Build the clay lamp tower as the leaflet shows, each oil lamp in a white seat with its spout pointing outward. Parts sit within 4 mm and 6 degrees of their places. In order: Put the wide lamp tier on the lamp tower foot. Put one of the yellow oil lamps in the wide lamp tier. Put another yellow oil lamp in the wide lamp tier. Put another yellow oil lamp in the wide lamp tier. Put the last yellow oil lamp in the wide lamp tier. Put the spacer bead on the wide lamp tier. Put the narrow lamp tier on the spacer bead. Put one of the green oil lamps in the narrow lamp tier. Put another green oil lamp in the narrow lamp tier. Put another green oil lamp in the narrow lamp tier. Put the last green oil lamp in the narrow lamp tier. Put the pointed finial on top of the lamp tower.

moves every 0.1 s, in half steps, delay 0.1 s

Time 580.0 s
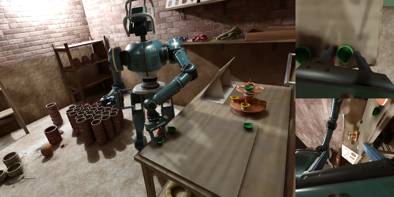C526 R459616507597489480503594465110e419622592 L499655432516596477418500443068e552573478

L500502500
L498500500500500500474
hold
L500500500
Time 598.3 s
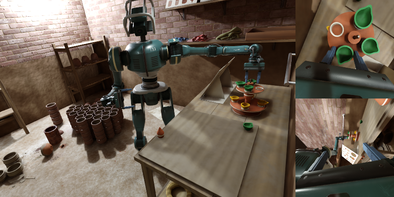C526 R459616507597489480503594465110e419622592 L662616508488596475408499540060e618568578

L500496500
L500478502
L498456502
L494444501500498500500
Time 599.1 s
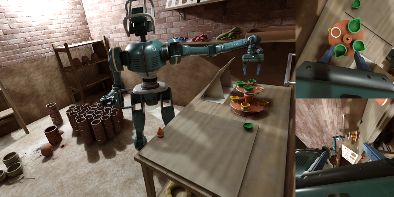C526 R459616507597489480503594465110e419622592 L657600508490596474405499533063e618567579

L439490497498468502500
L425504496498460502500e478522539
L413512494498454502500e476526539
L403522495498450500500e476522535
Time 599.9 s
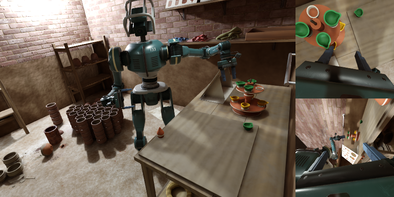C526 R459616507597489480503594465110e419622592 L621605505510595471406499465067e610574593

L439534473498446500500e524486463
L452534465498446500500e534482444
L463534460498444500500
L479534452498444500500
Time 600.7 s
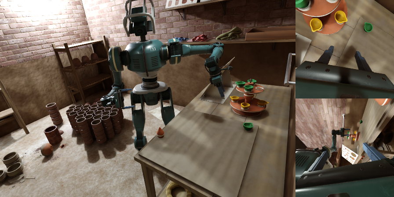C526 R459616507597489480503594465110e419622592 L607621486532594487463500407067e623562563

L537534417500446500500
L545536415500446500500
L547538412500446500500
L547542412500448500500
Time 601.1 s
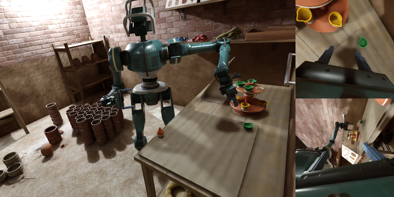C526 R459616507597489480503594465110e419622592 L616629468536593502504500400067e621552536

L545546415500450498500
L540554425500456498500
L533560438500464500500
L522556459498476500500
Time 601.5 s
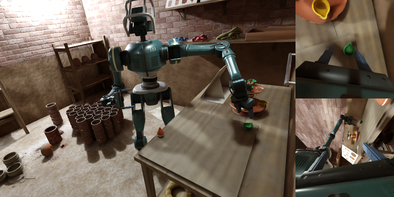C526 R459616507597490480503594465110e419622592 L626640450534593516540501408067e611554511

L510544481498488500500
L506524495
hold
hold
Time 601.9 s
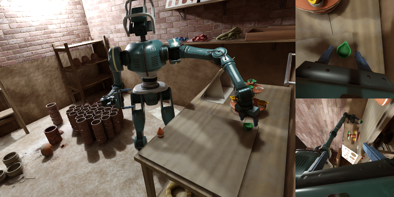C526 R459616507597489480503594465110e419622592 L628648446533593518548500412067e603561502

hold
hold
L504514504
L507528505500502500500
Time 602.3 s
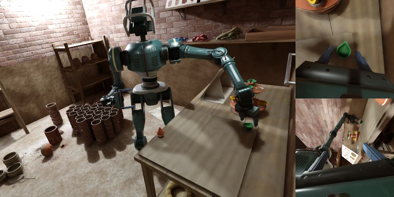C526 R459616507597489480503594465110e419622592 L628648446533593518547500412067e603561502

L504530504
L500524502
L498518500
L500516500
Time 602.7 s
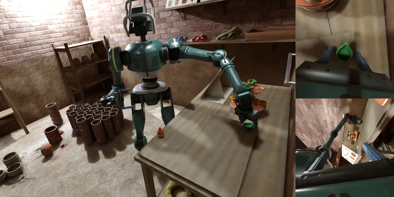C526 R459616507597489480503594465110e419622592 L629654447533593517547500411067e602564502

hold
hold
L500500500500500500474
hold
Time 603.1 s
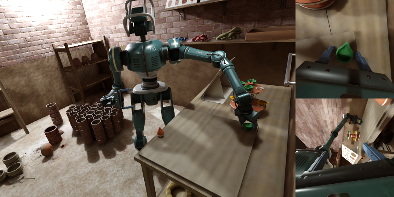C526 R459616507597489480503594465110e419622592 L629656447533593517546500411067e602565501

hold
hold
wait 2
L500498500500500500493
L500482500500500500504
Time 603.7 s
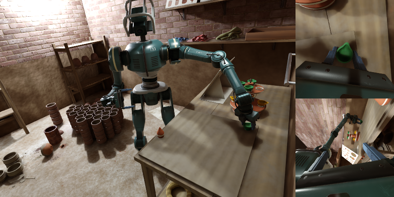C526 R459616507597489480503594465110e419622592 L629656447533593517546500411048e602565501

L500464502
L500452502
L500448500
L500456500
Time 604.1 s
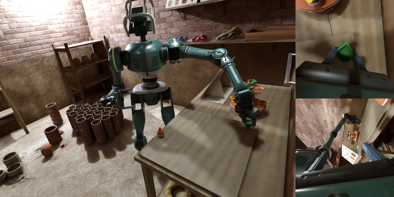C526 R459616507597489480503594465110e419622592 L629649447533593517546500411048e604561503

L500470500
L500486500
hold
hold
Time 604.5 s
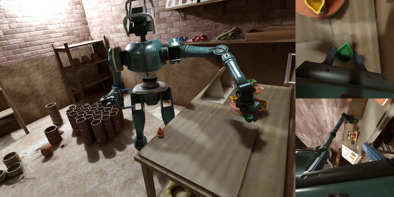C526 R459616507597489480503594465110e419622592 L629642447533593517547500412048e606558505

L519486504500508500500
L542470512500518500500
L563456521498528500500
L574444530498538500500
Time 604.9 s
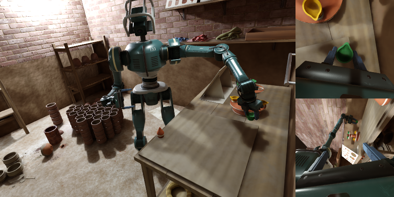C526 R459616507597489480503594465110e419622592 L633639448534593515541500409048e608556508

L577434540500544498500
L574428546500546498500
L566426555500546500500
L559426564500548500500
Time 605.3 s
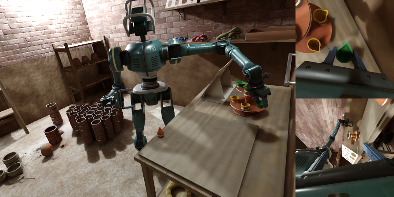C526 R459616507597489480503594465110e419622592 L650625456537593503509500400048e618552526

L546426571500550498500
L535424579500550498500
L521426584500548498500e502548606
L511432585500546500500e492554595
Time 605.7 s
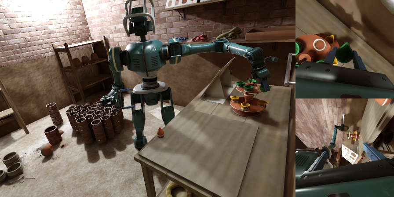C526 R459616507597489480503594465110e419622592 L660608472535593489472499404048e623556551

L501440582500540500500e488548574
L496448573502534500500e486538558
L492462555502526500500
L494474535502516500500
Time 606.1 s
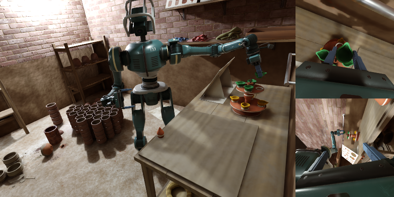C526 R459616507597489480503594465110e419622592 L661594489530593478443499418048e621567569

L496488517502508500500
hold
hold
hold
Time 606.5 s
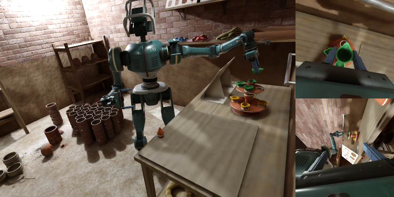C526 R459616507597489480503594465110e419622592 L660591494528593476437500422048e620569572

L517510486
L531522472498500502500
L527542475
L517560486
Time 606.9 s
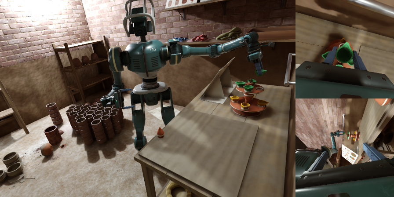C526 R459616507597489480503594465110e419622592 L664595491527593476437498422048e621567570

L507568493e497510506
L502566496e495516509
L500552498
L500536500
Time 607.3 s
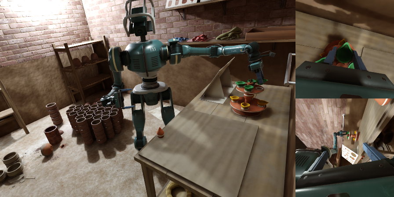C526 R459616507597490480503594465110e419622592 L665609489528593476437499422048e620568571

L500524500
L500518500
L500514500
L500512500
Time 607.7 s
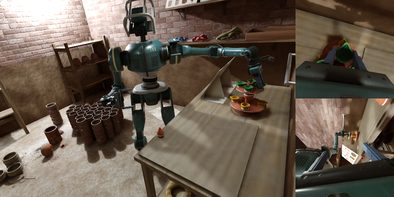C526 R459616507597489480503594465110e419622592 L665614489528593476437498422048e620569571

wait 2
L500500500
hold
L500500500500500500515
hold
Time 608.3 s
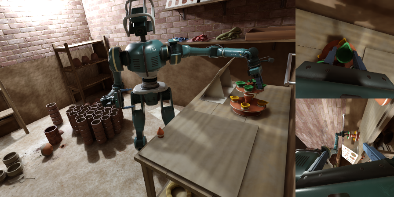C526 R459616507597489480503594465110e419622592 L665616489528593476437498422048e620569572

hold
hold
L500496500
L500476500
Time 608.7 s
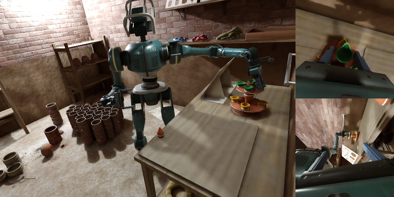C526 R459616507597489480503594465110e419622592 L665616489528593476437498422063e620569572

L496456500
L486448498500504500500
L475450495502506500500
L459464490502506500500e500504498
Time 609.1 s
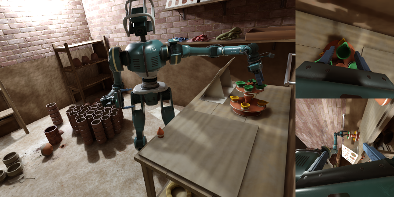C526 R459616507597489480503594465110e419622592 L664608489527593475436498423063e620568571

L444478486500508500500e498508502
L440490485500510500500e498504504
L438496485500512500500e498502504
L436502485500512500500e498502504
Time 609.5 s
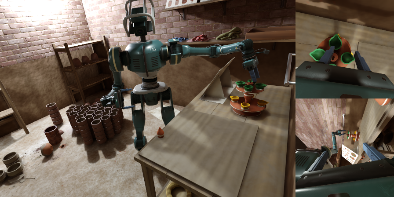C526 R459616507597489480503594465110e419622592 L653602486526593474431499427063e620568571

L436504483500512500500e500500500
L432508483500512500500e501498494
L423510480500512500500e503494490
L407514476500516500500e504492485
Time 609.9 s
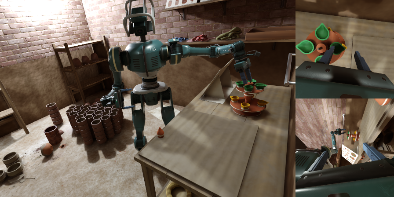C526 R459616507597489480503594465110e419622592 L638603483524593472425499434063e620568571

L392518472500520500500e506488477
L384522471500520500500e508480467
L382522469500520500500e511472455
L382526471502522502500e512466444
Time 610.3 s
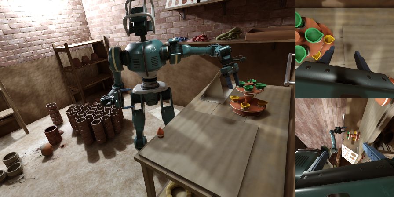C526 R459616507597489480503594465110e419622592 L615606477520593468417500445063e622565566

L384528469500522502500e508458429
L382530469500520500500
L382528471500520500500
L384530471500520500500e484456391
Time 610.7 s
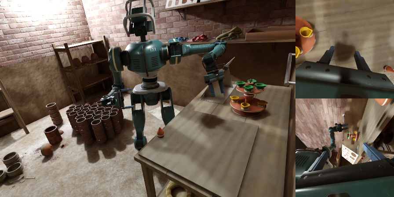C526 R459616507597489480503594465110e419622592 L589613470515593466409500459063e623556550

L384530469498520500500e473454384
L382530469498520502500e459460380
L382530471500520502500
L384532471500520500500
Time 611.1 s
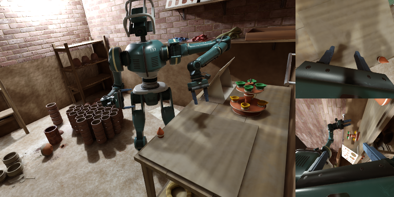C526 R459616507597489480503594465110e419622592 L563620464510593464404500473063e617547524

L384532471500522500500
L384530471500522500500e417500401
L382530469498520502500e409504409
L382530471498520502500e407512422
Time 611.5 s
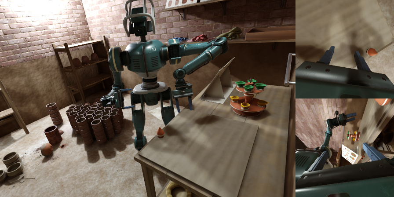C526 R459616507597490480503594465110e419622592 L537627458505593464401501489063e600545499

L386530470500520500500
L394526471500518500500
L405524476498516500500
L430518482498512500500
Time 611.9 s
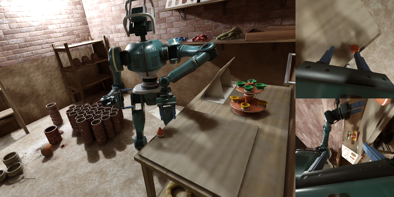C526 R459616507597489480503594465110e419622592 L511634452499593463400500503063e579550484

L454510485500508500500
L479504492
L494502499500502502500
hold
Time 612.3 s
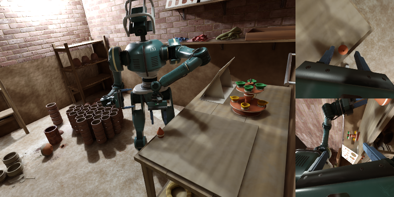C526 R459616507597489480503594465110e419622592 L500637449497593463400501510063e569553480

L502498498
L502502498e500492500
L504522498498500500500
L506542495
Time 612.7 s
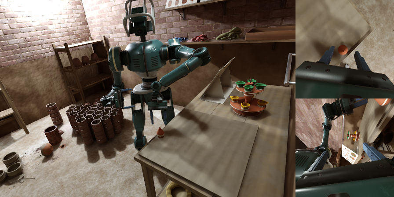C526 R459616507597489480503594465110e419622592 L500637449496593463401500510063e569553480

L504560496
L502568498
L500556500
L500540500
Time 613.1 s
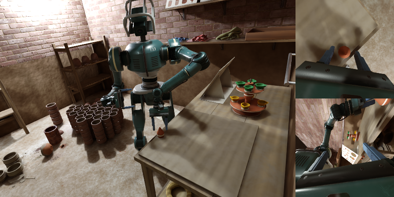C526 R459616507597489480503594465110e419622592 L501649448496593463401500510063e568560479

L500528500
L500520500e492510499
L500512500500498500500e494504499
Le496498498
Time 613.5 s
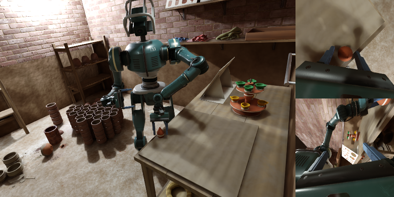C526 R459616507597489480503594465110e419622592 L501656448496593463401500511063e566565479

hold
L500500502500500500472
L500500502
hold
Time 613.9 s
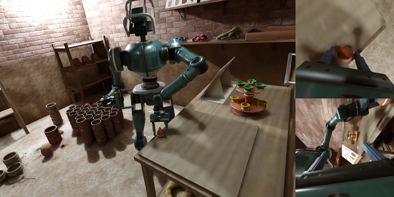C526 R459616507597489480503594465110e419622592 L501657448496593462400500510058e565565479

hold
hold
hold
L500498500
L500482500500500500490
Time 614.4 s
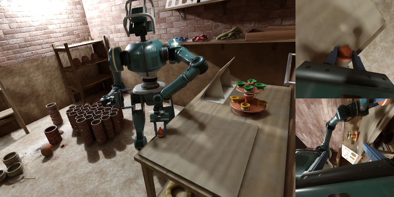C526 R459616507597489480503594465110e419622592 L501657448496593463400500510043e566565479

L500464500
L500452500
L500448500
L500456500
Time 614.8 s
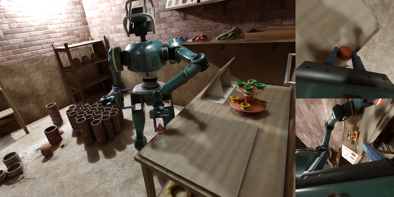C526 R459616507597489480503594465110e419622592 L501649448496593463400500510043e567561479

L500468500
L500484500
hold
L500500500
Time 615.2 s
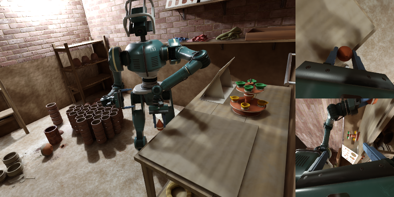C526 R459616507597489480503594465110e419622592 L501643448496593463400500510043e569557480

hold
L504498502
L523492510500496500500e521488506
L548484517500490500500e538480514
L578474528498484500500e565474527
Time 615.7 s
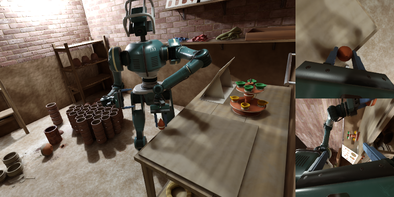C526 R459616507597489480503594465110e419622592 L505642450497593463400500507043e571556480

L598468535500480500500
L609464538500478500500
L613464542500478500500
L615462542500478498500e591476578
